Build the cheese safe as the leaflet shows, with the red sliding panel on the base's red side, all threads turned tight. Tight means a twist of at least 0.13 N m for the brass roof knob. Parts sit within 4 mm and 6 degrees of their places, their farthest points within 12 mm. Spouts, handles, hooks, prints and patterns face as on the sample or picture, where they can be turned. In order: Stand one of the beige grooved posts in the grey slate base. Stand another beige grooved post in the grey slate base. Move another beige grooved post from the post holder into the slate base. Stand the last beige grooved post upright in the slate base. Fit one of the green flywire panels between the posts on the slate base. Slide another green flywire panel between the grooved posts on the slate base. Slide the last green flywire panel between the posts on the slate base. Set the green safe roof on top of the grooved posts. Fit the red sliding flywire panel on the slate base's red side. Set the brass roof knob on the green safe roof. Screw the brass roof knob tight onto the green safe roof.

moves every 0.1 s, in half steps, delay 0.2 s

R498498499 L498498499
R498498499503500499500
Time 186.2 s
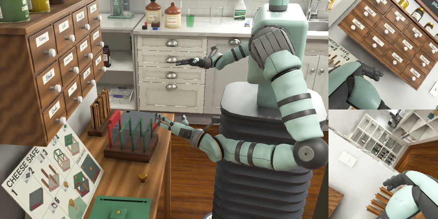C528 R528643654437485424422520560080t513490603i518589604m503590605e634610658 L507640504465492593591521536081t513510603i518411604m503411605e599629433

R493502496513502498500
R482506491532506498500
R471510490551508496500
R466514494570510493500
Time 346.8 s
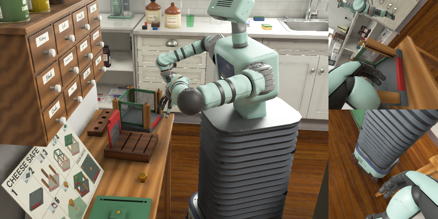C528 R512712717503594534535531411042t513512605i518567605m504567606e567638725 L501680585475596491540502409062t513498605i518423606m503424605e526623495

L482506417500452496500
L478506419502452497500
L475508417502452497500
L475506417502452497500
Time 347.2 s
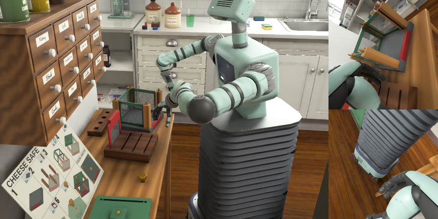C528 R512712717503594534535531411042t513512605i518567605m504567606e567638725 L496683564484598485574502433062t513498605i518423606m503424605e534625485

L476506418504452498500
L476506418503452499500
L476506418503452499500
L475506417504452498500
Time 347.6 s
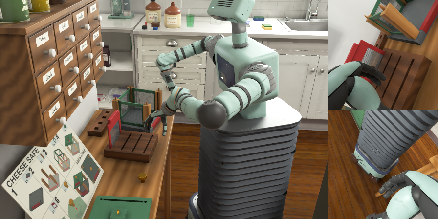C528 R512712717503594534535531411042t513512605i518567605m504567606e567638725 L491685548492598483592501460062t513498605i518423606m503424605e541625477

L476508416504452498500
L477506417503452499500e518492485
L476506418504452500500e513490489
L476506418503452502500e512496491
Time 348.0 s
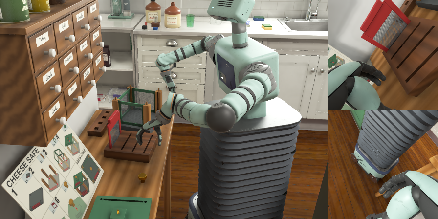C528 R512712717503594534535531411042t513512605i518567605m504567606e567638725 L485687530499599485600500497062t513498605i518423606m503424605e547624473

L476506418503452502500
L477506417503454502500
L477508417503454502500
L477506417503452502500
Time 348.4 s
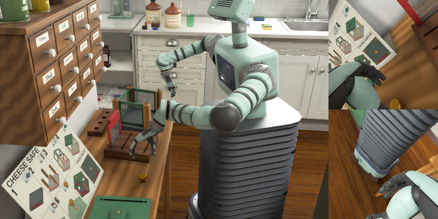C528 R512712717503594534535531411042t513512605i518567605m504567606e567638725 L480689512503599489594500533062t513498605i518423606m503424605e550623471

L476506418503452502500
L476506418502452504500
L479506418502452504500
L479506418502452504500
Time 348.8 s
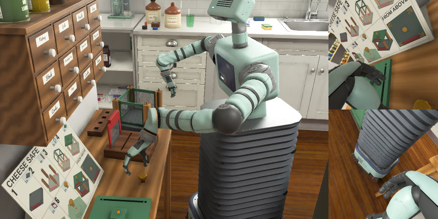C528 R512712717503594534535531411042t513512605i518567605m504567606e567638725 L473691491505600495573500569062t513498605i518423606m503424605e550625471

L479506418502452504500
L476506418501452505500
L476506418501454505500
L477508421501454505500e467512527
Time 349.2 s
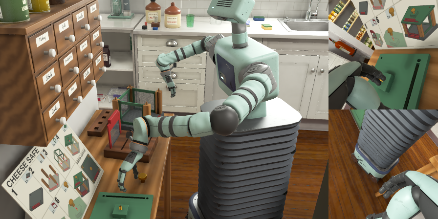C528 R512712717503594534535531411042t513512605i518567605m504567606e567638725 L469693475504600498547500589062t513498605i518423606m503424605e547627473

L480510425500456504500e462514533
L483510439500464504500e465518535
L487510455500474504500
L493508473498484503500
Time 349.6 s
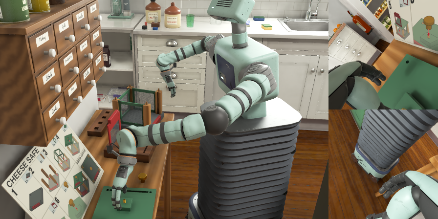C528 R512712717503594534535531411042t513512605i518567605m504567606e567638725 L464696459501600501515499599062t513498605i518423606m503424605e540630479

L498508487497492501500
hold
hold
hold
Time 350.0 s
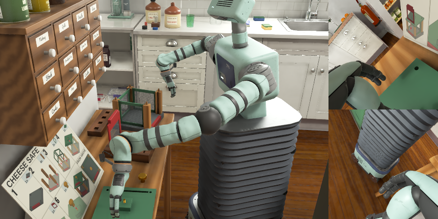C528 R512712717503594534535531411042t513512605i518567605m504567606e567638725 L463698455501600500507500600062t513498605i518423606m503424605e537632483

hold
L504496509
L508494521
L513492533
L516492544502502501500
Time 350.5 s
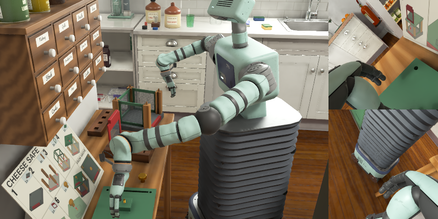C528 R512712717503594534535531411042t513512605i518567605m504567606e567638725 L463697457500600500507500600062t513498605i518423606m503424605e537632482

L516494544
L511498539502500501500
L508502526
L506504510
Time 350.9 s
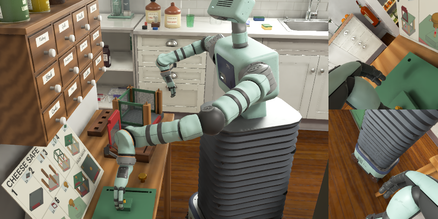C528 R512712717503594534535531411042t513512605i518567605m504567606e567638725 L466696467499600500508500600062t513498605i518423606m503424605e540630480

L503502502
hold
L503498499
hold
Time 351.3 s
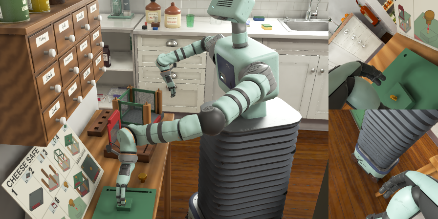C528 R512712717503594534535531411042t513512605i518567605m504567606e567638725 L466697468500600501508499600062t513498605i518423606m503424605e540631480

L503498499t500497500i500502500m500503500
L503504499t500496500i500504500m500504500
L503512499t500499500i500499500m500501500
L503524499t500489500i500507500m500503500
L503532499498500499500t500498500i500502500m500501500
L503528499t500491500i500505500m500504500
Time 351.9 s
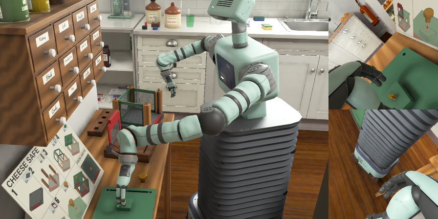C528 R512712717503594534535531411042t513512605i518567605m504567606e567638725 L466700468500600501508499600058t513496605i518425606m503426605e539633481

L503520499t500503500i500499500m500500499
L503510499m500499500
hold
hold
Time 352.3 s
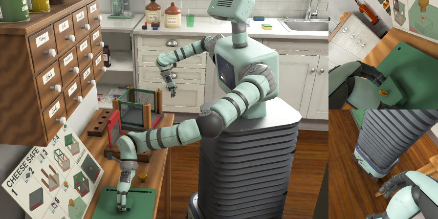C528 R512712717503594534535531411042t513512605i518567605m504567606e567638725 L466706468500600500508500600051t513492605i518428606m503428605e538636483

hold
Lt500498500i500502500m500503500
Lt500496500i500504500m500505500
Lm500505500
Lt500496500i500504500m500505500
Lt500496500i500504500m500501500
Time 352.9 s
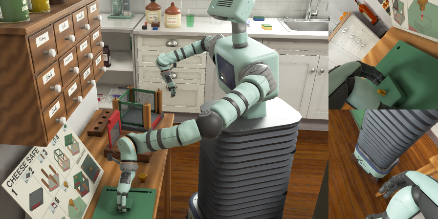C528 R512712717503594534535531411042t513512605i518567605m504567606e567638725 L466706468500600500508500600048t513491605i518430606m503430605e538636482

Lt499500500i500501500
Lt501484498i500510499m500506499
Lt502468492i499520496m500512497
Lt504458484i499528492m500515495
L503490502t504460485m500515496
L505482508500504500500t504458483i499529491m501517495
L510468522499510502500
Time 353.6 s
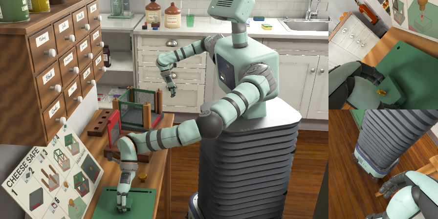C528 R512712717503594534535531411042t513512605i518567605m504567606e567638725 L466706469500600500508500600041t513487605i518433605m503433605e539636482

L518458541499518502500
L524446561500528500500e517462475
L525440580501532498500
L522440592503534499500
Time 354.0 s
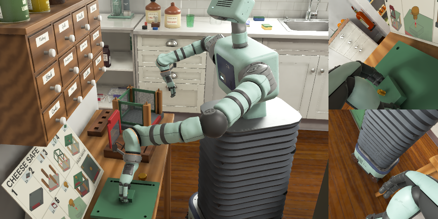C528 R512712717503594534535531411042t513512605i518567605m504567606e567638725 L470696480499600499525501597041t513487605i516433605m504433605e542629477

L518442599503534499500
L513442599501532498500
L510442601500530500500
L509442603500528500500
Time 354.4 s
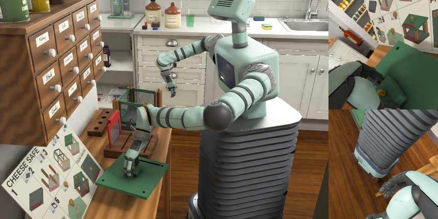C528 R512712717503594534535531411042t513512605i518567605m504567606e567638725 L473684501500600500548501588041t513487605i516433605m504433605e543623476

L509442603501528498500
L509442603501530498500
L509442603500530500500
L509444603502528501500
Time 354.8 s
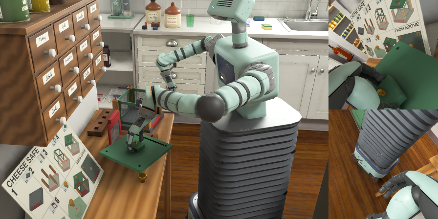C528 R512712717503594534535531411042t513512605i518567605m504567606e567638725 L475672524500600499566501575041t513487605i516433605m504433605e537617481

L509446603503528499500
L506452604501532498500
L502462606500534500500
L497474607502536501500
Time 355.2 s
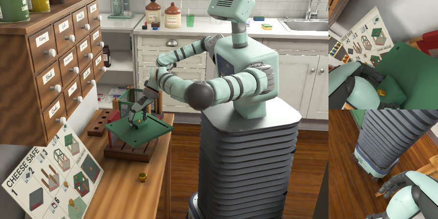C528 R512712717503594534535531411042t513512605i518567605m504567606e567638725 L476662547500600500582500558041t513487605i516433605m504433605e529611491

L494484608502538501500
L493490610500540500500
L492494611500542500500
L490496610502542501500
